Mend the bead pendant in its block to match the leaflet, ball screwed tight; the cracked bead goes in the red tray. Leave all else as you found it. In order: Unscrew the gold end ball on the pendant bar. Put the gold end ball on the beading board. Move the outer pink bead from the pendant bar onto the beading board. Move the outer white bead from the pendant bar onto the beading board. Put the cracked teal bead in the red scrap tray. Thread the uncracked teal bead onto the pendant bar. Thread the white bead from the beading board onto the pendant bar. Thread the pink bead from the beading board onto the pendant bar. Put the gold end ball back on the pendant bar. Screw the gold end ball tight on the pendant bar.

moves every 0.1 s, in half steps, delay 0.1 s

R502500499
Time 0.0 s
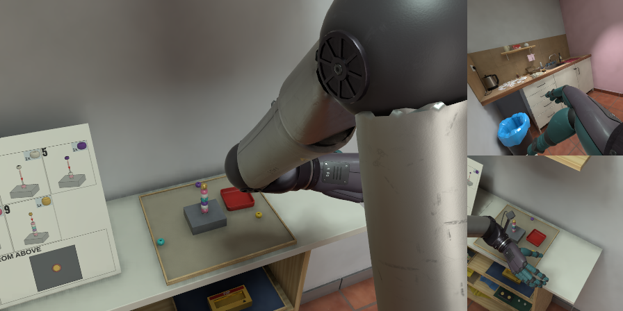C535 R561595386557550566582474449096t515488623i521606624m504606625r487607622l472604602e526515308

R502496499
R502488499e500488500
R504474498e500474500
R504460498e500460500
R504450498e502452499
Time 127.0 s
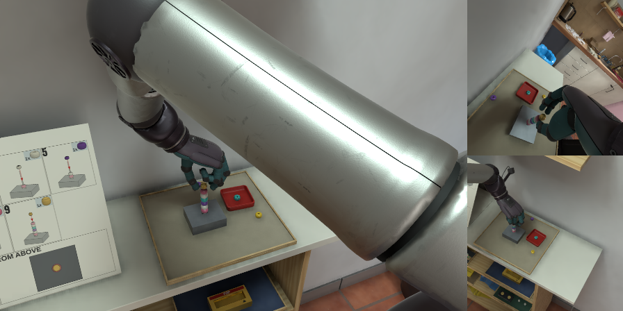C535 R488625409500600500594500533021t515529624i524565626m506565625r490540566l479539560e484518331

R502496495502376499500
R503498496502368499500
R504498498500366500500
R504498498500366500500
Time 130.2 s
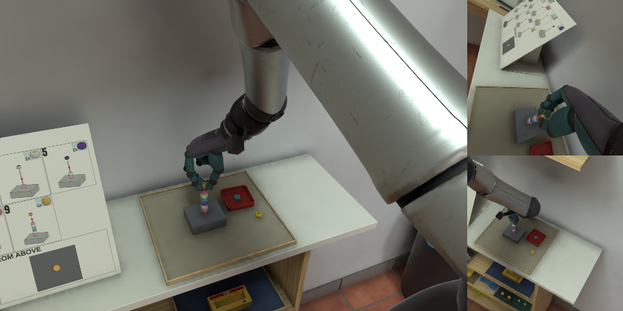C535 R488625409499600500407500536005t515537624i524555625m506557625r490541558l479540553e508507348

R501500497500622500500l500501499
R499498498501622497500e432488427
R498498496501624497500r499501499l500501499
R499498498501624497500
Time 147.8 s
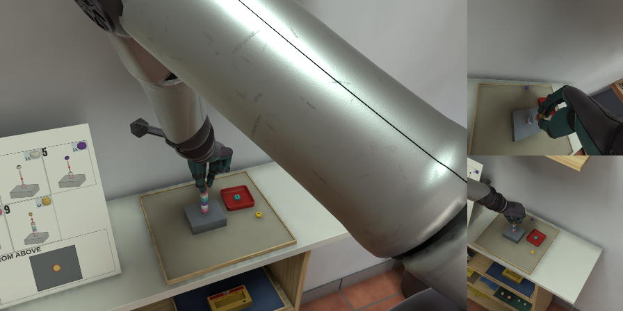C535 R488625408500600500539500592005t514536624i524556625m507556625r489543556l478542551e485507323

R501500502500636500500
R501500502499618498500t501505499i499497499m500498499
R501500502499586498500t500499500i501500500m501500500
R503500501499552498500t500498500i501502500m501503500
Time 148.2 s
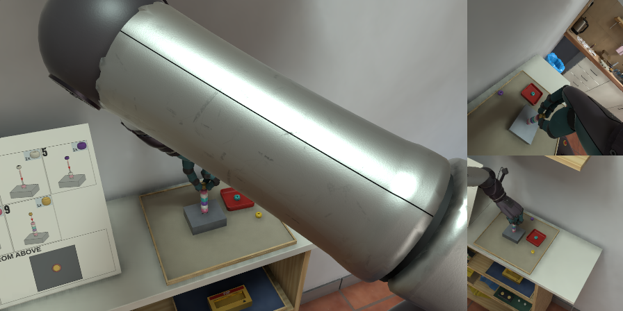C535 R487625409500600500592500540005t513536624i524556625m506556625r489543556l478542551e478520323

Rt501496500i500504500m500504500
Rt501493500i500508500m500507500r500499502l500499502
Rt501494500i499507499m500507500r500500504l500499504
Rt501497501i499505500m500504501r500499504l500499503
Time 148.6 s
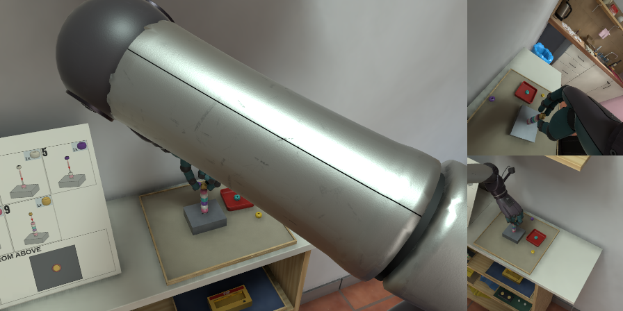C535 R487625409500600500597500525017t514530624i525562625m506562625r490542557l478541552e479525326

Rr500498506l501499505
Rt501501500r500498505l501499504e511490513
Rr500499504l501499504e521480523
R503498501501502502500i500499500e529474530
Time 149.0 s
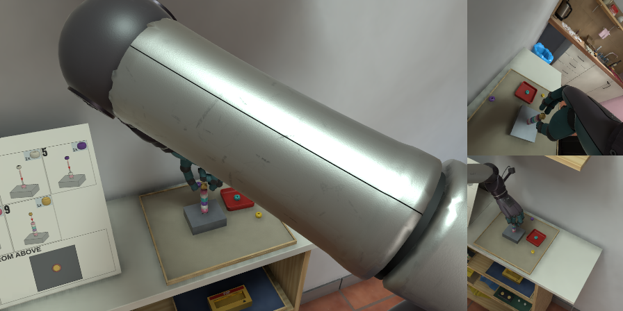C535 R487625409501600500597499525021t515529624i524565625m506565626r490540564l478539558e479525327

Rr500500502e531474531
Re529480530
hold
hold
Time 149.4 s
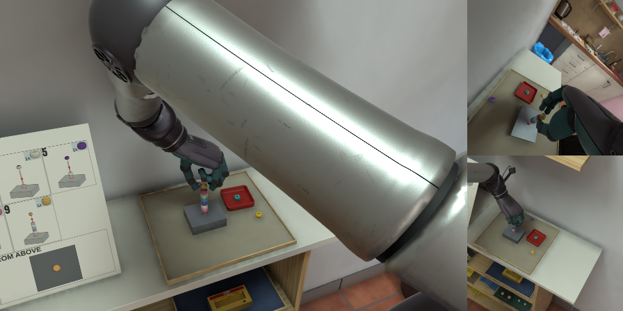C535 R487625409500600501597500524020t515529624i524564625m506565626r490540566l479539559e484520332

hold
R504498498500494500500
R503498496500468500500
R503498496500436500500
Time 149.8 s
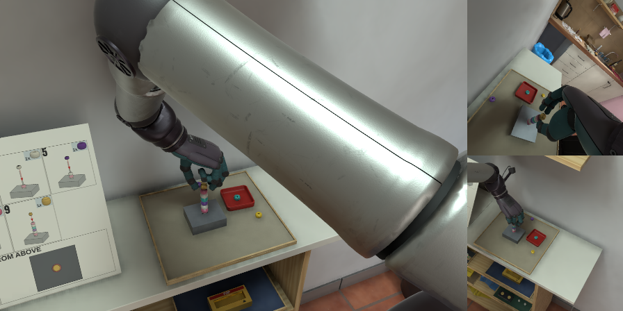C535 R487625409500600500597500526020t515529624i524564625m506565626r490540566l479539559e485519333

R502498495500404500500
R502498495500384500500
R503498496500372500500
R503498496500368500500
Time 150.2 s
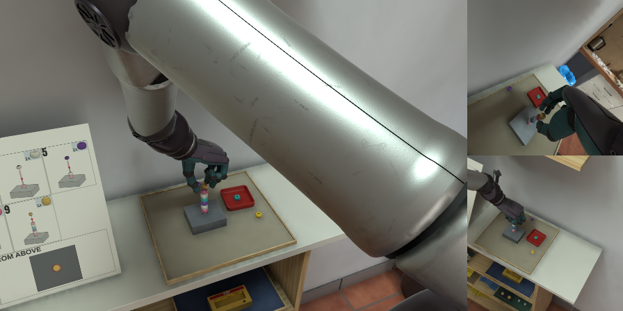C535 R487625409500600500567500574020t515529624i524564625m506565626r490540566l479539559e485511327

R504498498500368500500
R505498497501368502500
R505498497501368502500e552480550
R505500497501368502500
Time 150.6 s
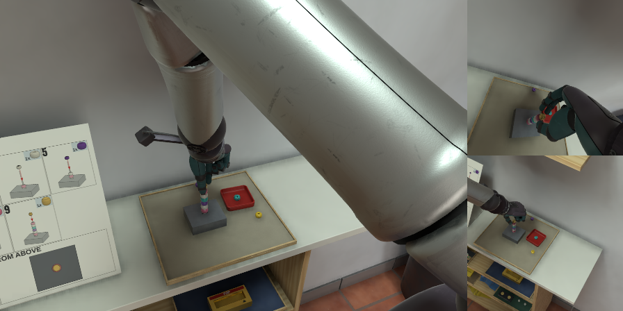C535 R488625409501600500495500600020t515529624i524564625m506565626r490540566l479539559e490503327

R505500497501366502500e564504575
R506500499499366503500
R507500501498366501500
R509500500498368501500
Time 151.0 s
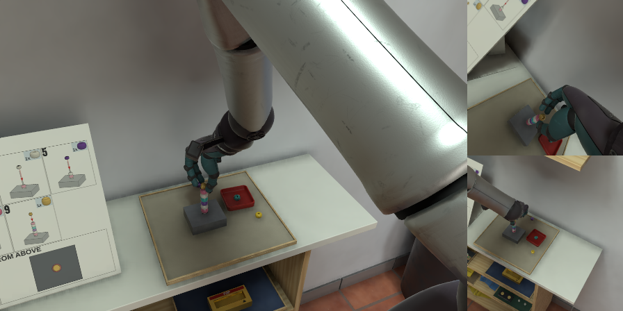C535 R488625409500600501424500565020t515529624i524564625m506565626r490540566l479539559e501503339

R507498501498368501500
R507498501498368501500
R505500502500368500500
R505500502500370500500t500504500i500495500m500494499
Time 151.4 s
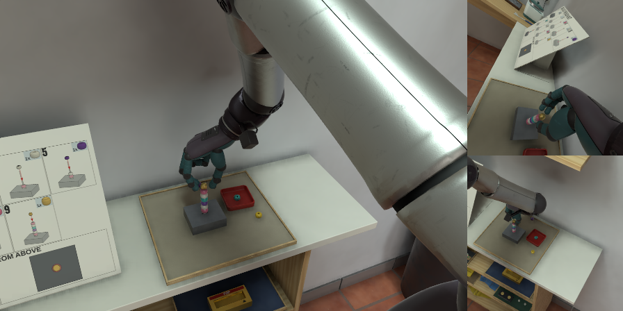C535 R488625409500600501400500492020t515529624i524564625m506565626r490540566l479539559e507511350

R503500501500380500500
R503500501497398499500i500495500m500494500
R500500500497434499500t500503500i500494500m500495500
Rt500503500i500495500m500495500
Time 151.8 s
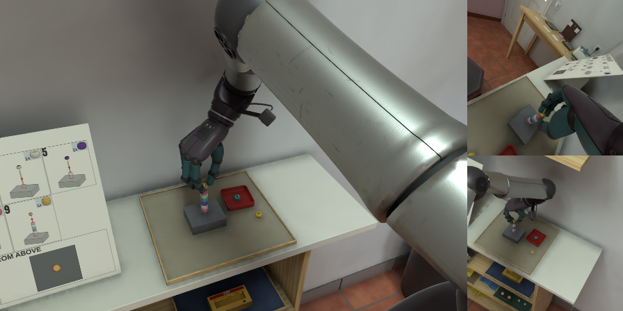C535 R488625409500600500429500430011t515533624i524559626m506559625r490540566l479539559e508525356

Rt500503501i500494500m500501500
Rt500501500i499498499m500499499
Rt500505498i499496498m500497498r500500499
R502500499500506500500t501507497i499495498m500494498r500500497l501500497
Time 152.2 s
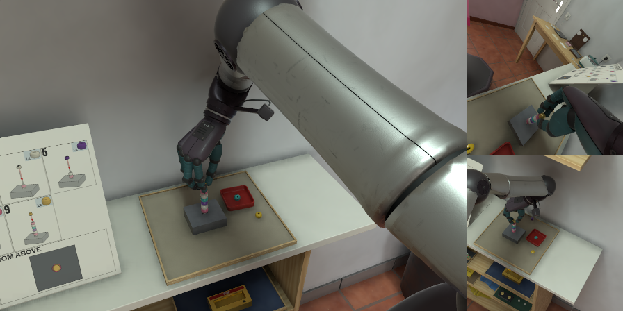C535 R488625409500600500434500425008t515534625i524557626m506557625r490540566l479539559e508528357

R504498498500532500500m500495498
R504498498500566500500r500500497
R504498498503600501500t501507498r500500497l501500497
R504498498503622501500t501508498i498495498
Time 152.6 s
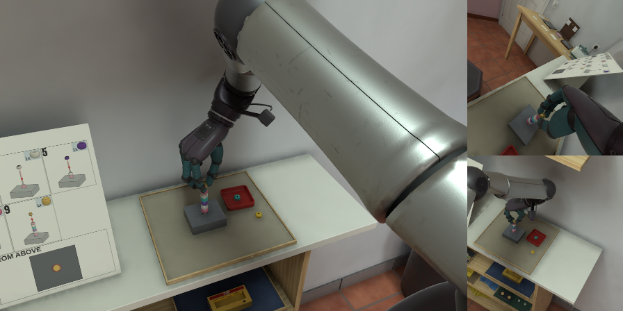C535 R488625409500600499418500442006t515535624i525556626m507556625r490540563l479539556e509525357

R504498498500634500500t501509497m499495498r500500497
R504498498500638500500t501510497i498494498r500501497l500500498
R504498498500638500500
R504498498500638500500r500501497l500501498
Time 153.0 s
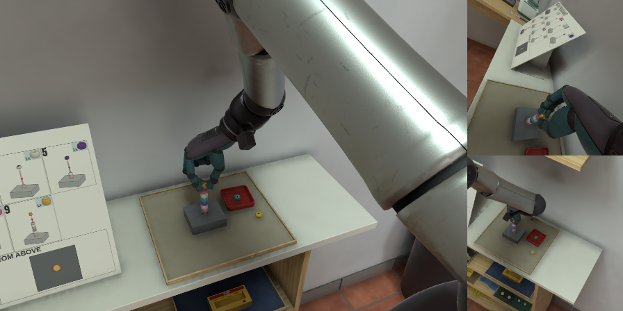C535 R488625409500600500402500518005t515535624i524556626m506555625r490540559l479539553e507511350

R504498498500638500500
R501498497502638499500e442470424
R501498497501638497500m500497499r500501499l500501499
R501498497501636497500
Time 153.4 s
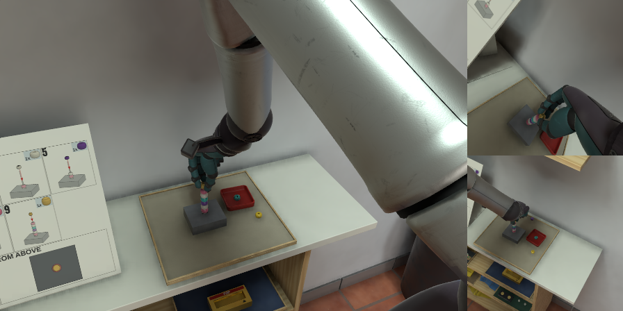C535 R488625409499600500447499585005t515535624i524556626m506555625r490541557l479540552e501502339

R501498497499636498500
R499498498500638500500r499501499l500501500e439532450
R500498500500638500500
R500498500501638497500
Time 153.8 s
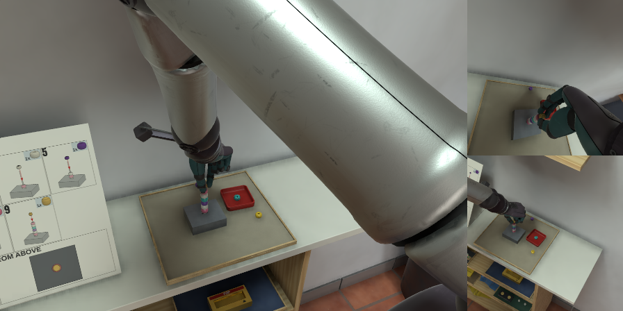C535 R488625409499600500527501596005t515535624i524556626m506555625r490542556l478541551e489504327

R500498500501636497500
R501498502499632498500t501508498i499496498m500497499
R501498502499604498500t500503499i500498499m500499499e501564547
R502498504497572499500t500499500i500501500m500501500
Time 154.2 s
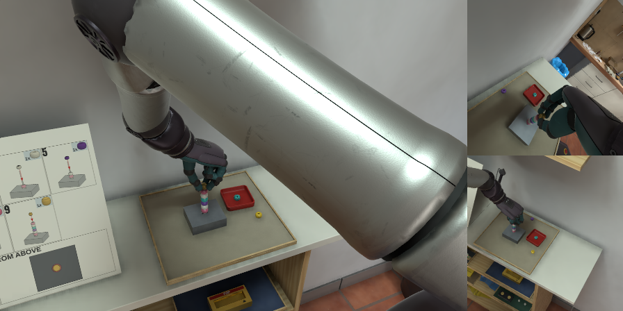C535 R488625409499600501589500546006t515535624i524556626m506555625r489542556l478542551e484514327

R502498504500536500500t500497500i500503500m500503500
R504498503500516500500t500495500i500505500m500505500
R503498501t501493500i500510500m500509500r500500503l501498502
Rt500496500i500507500m500507500r500499504l500499503
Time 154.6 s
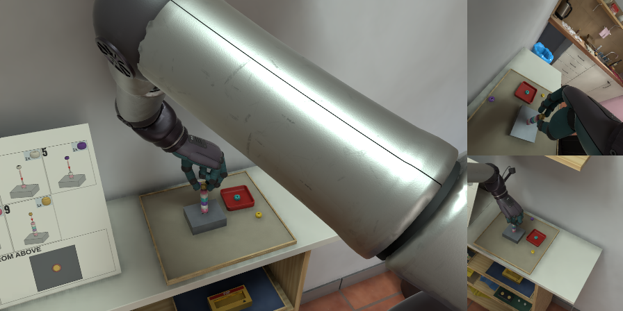C535 R488625409500600500597500524013t514531624i524560625m506559625r489542556l478542551e485519333

Rt500499500r501498507l501498506
R503500501500494500500t500501500r500500504
R502498499500468500500i500499500r500501503l500500503
R501498497500436500500r500500502l500500502
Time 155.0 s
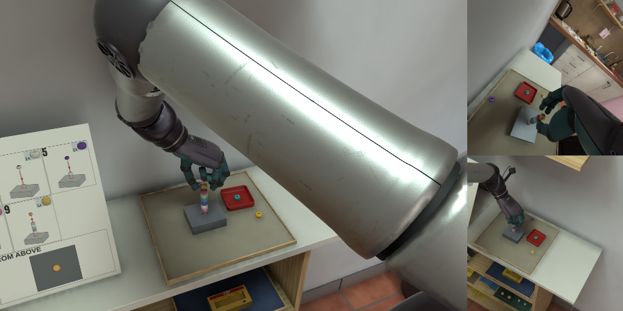C535 R488625409500600500597500526022t515528624i524565626m506565625r490541563l479539557e485519333

R503498496501404502500r500500502l500500502
R502498495501384502500
R503498496500372500500r500499501
R503498496500368500500r500499501
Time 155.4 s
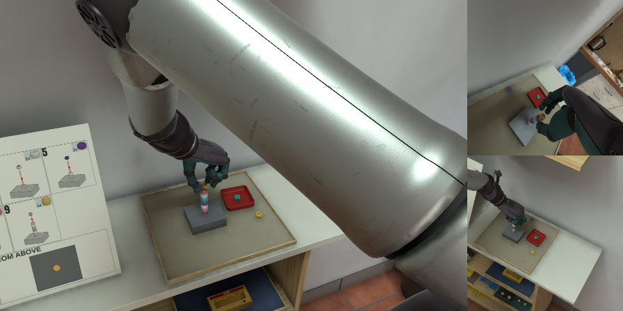C535 R488625409500600500568500574021t515529624i524564626m506565625r490542565l478539559e485511327

R503498496500368500500
R505498497501368502500
R505498497501366502500e556478555
R505500497501366502500
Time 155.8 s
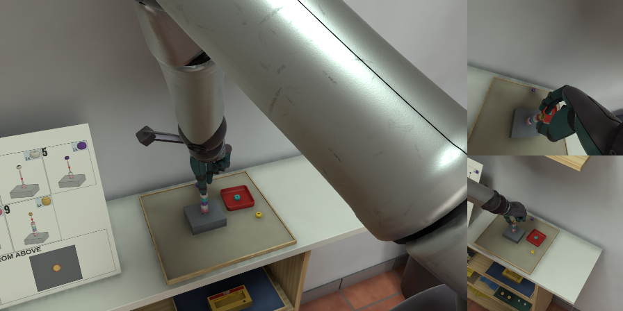C535 R488625409501600500495500600021t515529624i524564626m506565625r490540565l478539559e491503327

R505500497501366502500
R505500497499368503500e571514579
R506498499499368503500
R506500499498368501500
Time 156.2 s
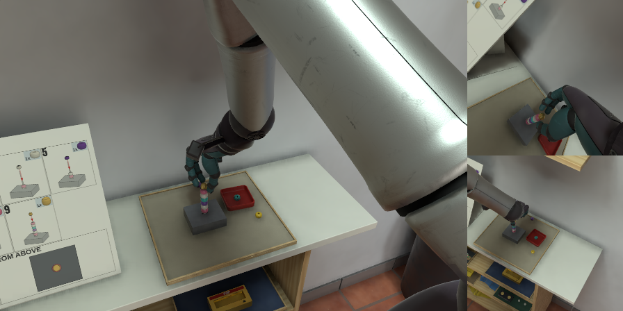C535 R488625409500600501425500566021t515529624i524564626m506565625r490540565l478539559e502502340

R506500499498366501500
R506500499498366501500
R505500502498366501500
R504500503500370500500t500504500i500494500m500496500
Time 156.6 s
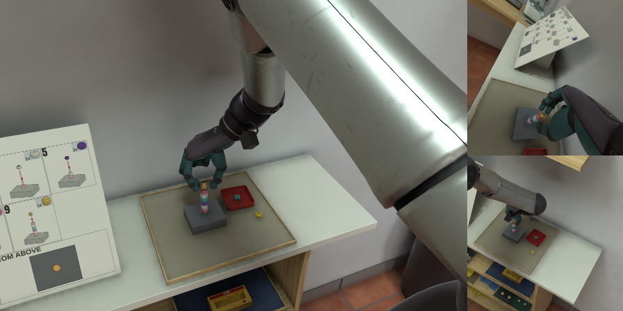C535 R488625409500600501400500492021t515529624i524564626m506565625r490540565l478539559e508511350

R503500501499382498500
R502500499499398498500t500504500i500494500m500496500
R502498499497434499500t500504500i500494500m500496500
R502498499498468501500t500504500i500494499m500496500
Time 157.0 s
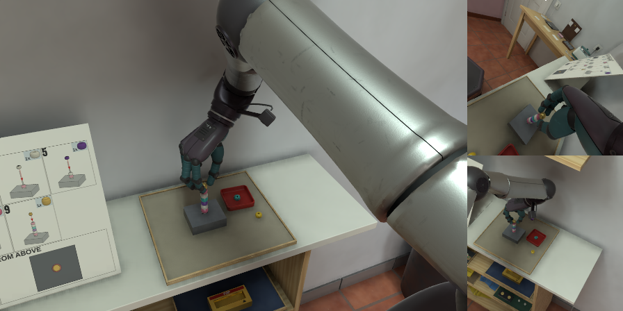C535 R488625409500600501428500430012t515533624i524559626m506561625r490540565l478539559e509524357

Rt500504500i499499499m500496500
Rt500504500m501500500
Rt500502499i499497499m500499499
Rt501505498i499493499m500497498r500500499l501500499
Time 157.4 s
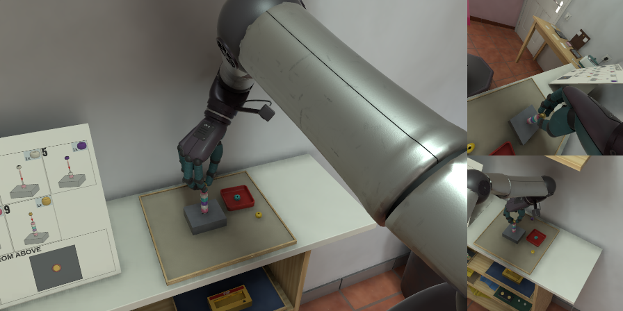C535 R488625409500600500434500425008t515536625i524558625m506559626r490540565l478539559e509528358

Rt501506498m500495498r500500497l501500497
hold
R501500497t500507498r500500497
Rr500500497l501500498
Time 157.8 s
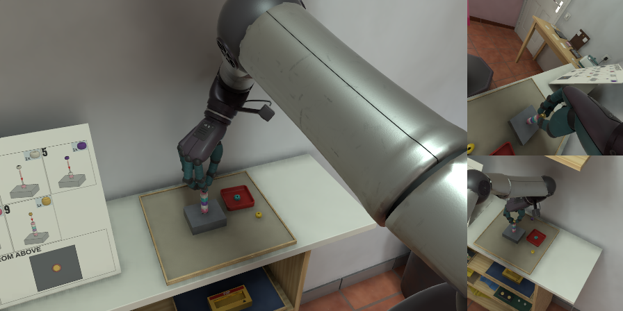C535 R488625409500600500434500425006t515536624i524555626m507558625r490540563l479539557e509528358

Rl501501498
Rr500500497l500501498
Rt501508498i499495498l500500498
Rt501508497r500501497l500500498
R501500497500516500500t501509497l500501498
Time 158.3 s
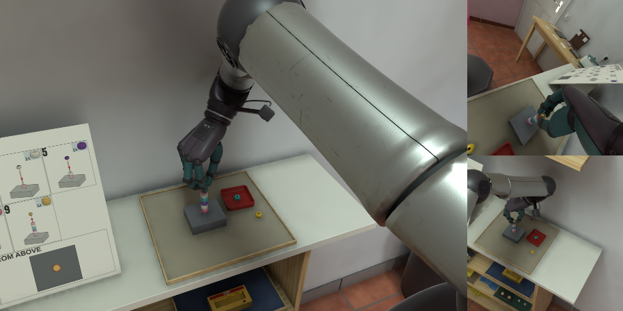C535 R488625409500600500434500425005t515536624i524555626m507558625r490540559l479540554e509528358

R501500497500548500500r500501498l500501498
R503498496500584500500r500501498
R503498496500612500500t501510497m499496498l500501499
R503498496500628500500r499501499
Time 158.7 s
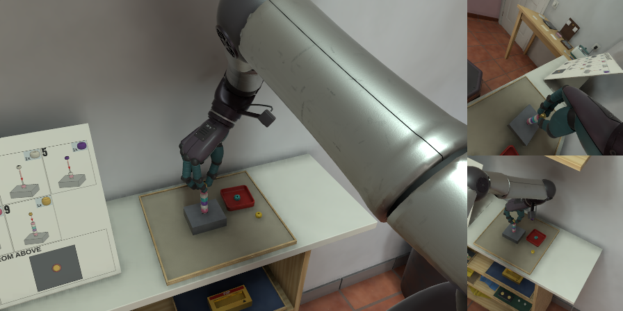C535 R488625409500600500418500442005t515536624i524555625m507558625r490541557l478541551e509523356

R503498496502636499500t502510497i498495498r499501499
R500498496502638499500
R500498496502638499500
R501498497500638500500
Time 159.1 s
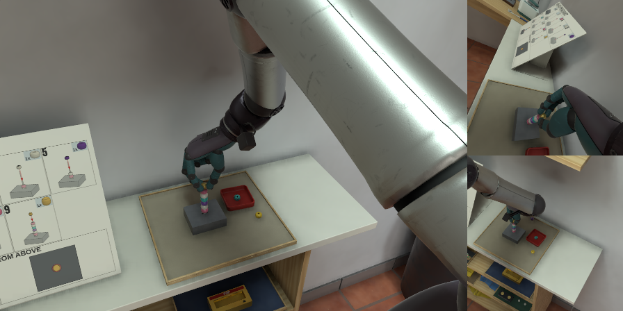C535 R488625408500600500402500518005t514536624i524554625m506558625r490542556l478542551e507509348

R501498497500636500500
R500498496500636500500
R498498496501636497500
R498498496501638497500
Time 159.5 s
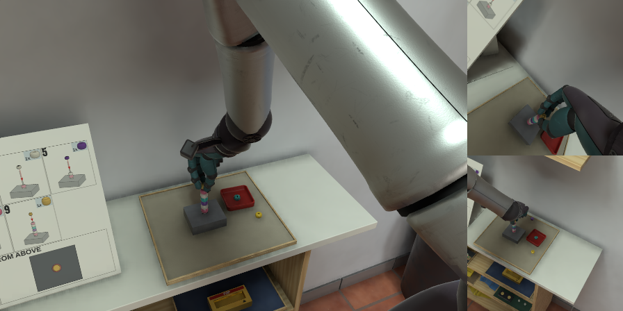C535 R488625408499600500447500585005t514536624i524555625m506558625r490543556l478542551e501501337

R496498497502638499500e417536427
R497498499502638499500
R498498501502638499500
R499498503499638498500
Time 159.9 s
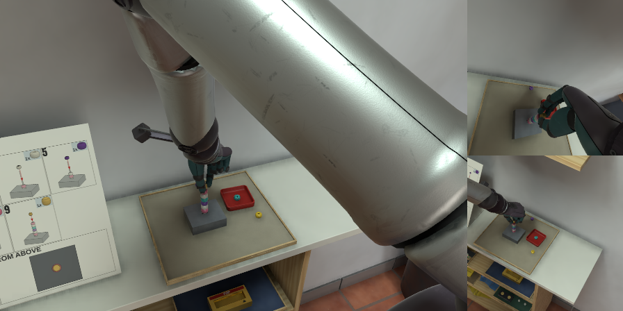C535 R487625408499600500527500596005t515537624i524556626m506559625r490543556l478542551e488505325

R499498503499636498500
R501498502499618498500t501504499i499497499m500497499
R503498501499588498500t501500500i500501500m500499500
R503498501498554501500t500498500i500502500m500502500
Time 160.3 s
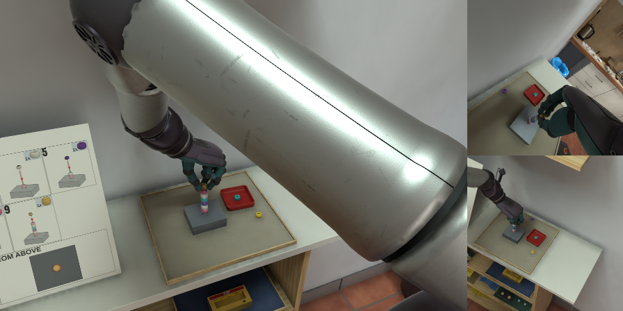C535 R487625409500600501589500546005t515537624i524556626m506559625r490543556l478542551e483516328

Rt500496500i500504500m500504500
Rt500493500i500509500m500507500r500499502l500499501
Rt500494500i500509499m500506500r500498506l501498505
Ri500506499m500502500r500499505l500499503
